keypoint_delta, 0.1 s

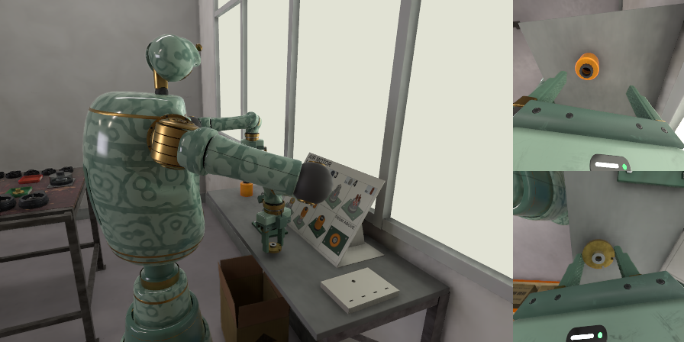R 59 510 895, 1 100 -1, 77 0 64, 55. L -18 384 1467, 0 100 0, 100 0 8, 110. Base. Camera 1404, 0 28 96, 100 -1 0

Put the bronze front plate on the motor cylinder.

R499471524497499524502499475 L500500500 B500500500
